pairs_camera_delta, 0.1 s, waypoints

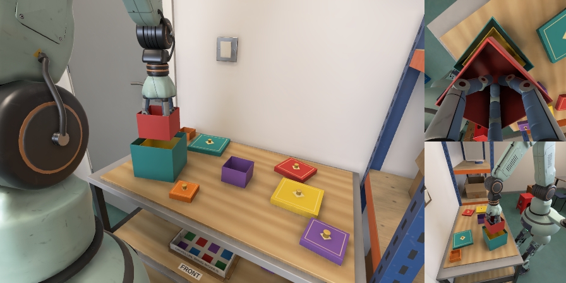R -152 -47 676, -2 91 41, 100 0 5, 8, tips 0 -13 146, 10 8 146, -8 4 145. Base. Camera 417, 3 -90 -43

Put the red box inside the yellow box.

position x=-4 y=-2 z=+3 rotation rx=+0.2 ry=-0.1 rz=+0.2 grip=+58 thumb thumb_x=+0 thumb_y=-22 thumb_z=+3 index index_x=+28 index_y=+9 index_z=+3 middle middle_x=-29 middle_y=+22 middle_z=+4 | base forward=+1 left=+0 turn_left=+0.0
